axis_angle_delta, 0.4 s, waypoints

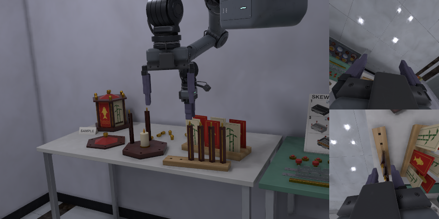R 151 -314 239, 0 0 -100, -61 -79 0, 38. L 440 330 462, 0 0 -100, 94 -34 0, 94. Base. Camera 681 1125 628, -27 -94 -23, -96 29 -5

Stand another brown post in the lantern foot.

right position: 0.5 -0.1 -6.0; rotation: 0.03 0.56 -0.83 0.9
left position: 0.0 0.0 0.0; rotation: -0.98 -0.21 0.03 0.1
base: 0.0 0.0 0.0
